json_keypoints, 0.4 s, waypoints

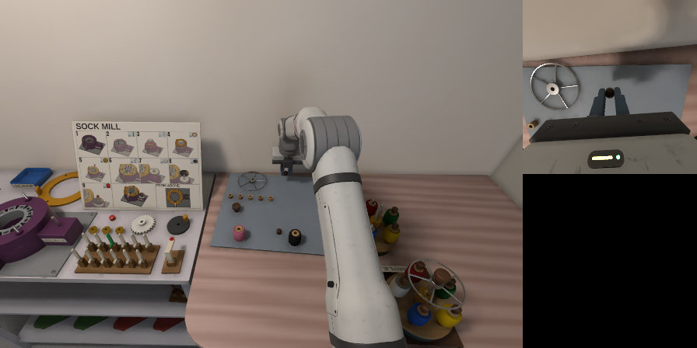R 775 76 69, 18 0 -98, 0 -100 0, 16. Base. Camera 8 152 721, 76 2 -65, 3 -100 0
{"arm": {"points": [753.1, 77.0, 187.4, 774.7, 94.3, 69.3, 774.7, 58.6, 69.4]}, "base": [0.0, 0.0, 0.000]}

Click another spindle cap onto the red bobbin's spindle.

{"arm": {"points": [674.6, -40.6, 226.4, 695.7, -26.6, 108.2, 695.7, -55.6, 108.4]}}
